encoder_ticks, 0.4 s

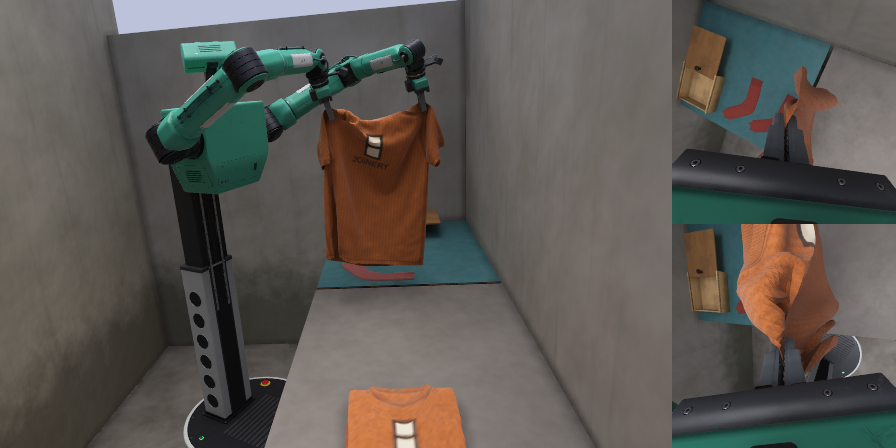R joints 119 1 -85 95 115 -69 62, 406 218 725, 2 40 -92, 58 -75 -31, 3. L joints 127 41 -119 73 -85 104 -121, 673 433 726, 1 39 -92, 59 -75 -31, 3. Torso joints 937. Base. Camera 1356 -1296 840, -52 81 -28, 85 52 -8
3402,2059,1084,3134,3357,1261,2750,3,3491,2511,699,2879,1081,3237,669,3,937,0,0,2048

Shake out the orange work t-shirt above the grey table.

3418,1973,1079,3097,3333,1327,2888,0,3510,2551,676,2943,1007,3209,592,0,938,0,0,2048
